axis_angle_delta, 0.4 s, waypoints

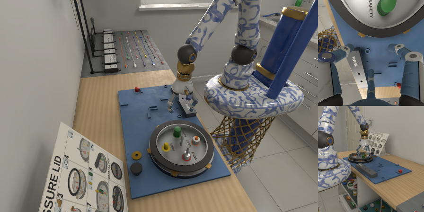R 411 114 108, 1 1 -100, 82 -58 0, 90, tips 0 -53 147, 46 26 146, -45 27 147. Base. Camera 675 701 639, -20 -74 -64, -97 25 3

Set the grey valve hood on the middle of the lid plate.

position: -4.3 -10.3 -2.4; rotation: -0.02 0.01 1.00 27.3; gripper: 9.1; thumb: 0.0 -0.1 0.0; index: 0.0 0.0 0.0; middle: -0.1 0.0 0.0
base: 0.0 0.0 0.0
